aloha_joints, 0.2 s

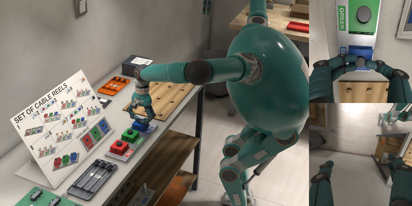R joints -61 99 115 97 110 -115 -75, 334 -509 275, 0 0 -100, 0 100 0, 126, tips 0 -75 146, 12 74 147, -12 74 147. L joints 137 93 -121 109 -81 68 25, 486 382 43, 5 6 -100, 98 -20 3, 16, tips 0 18 128, 12 -15 131, -12 -15 131. Torso joints 375. Base. Camera 58 1808 1058, 21 -82 -53, -97 -25 0
[2.383, 1.625, -2.117, 1.895, -1.411, 1.186, 0.442, 0.12, 0.000, 0.018, 0.128, 0.012, -0.015, 0.131, -0.012, -0.015, 0.131, -1.060, 1.721, 2.012, 1.693, 1.922, -2.010, -1.316, 1.00, 0.000, -0.075, 0.146, 0.012, 0.074, 0.147, -0.012, 0.074, 0.147, 0.375, 0.000, 0.000, 0.000]

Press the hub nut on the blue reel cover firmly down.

[2.378, 1.622, -2.118, 1.894, -1.411, 1.181, 0.441, 0.12, 0.000, 0.019, 0.129, 0.012, -0.016, 0.131, -0.012, -0.016, 0.131, -1.060, 1.723, 2.012, 1.693, 1.921, -2.010, -1.315, 1.00, 0.000, -0.075, 0.146, 0.012, 0.074, 0.147, -0.012, 0.074, 0.147, 0.374, 0.000, 0.000, 0.000]
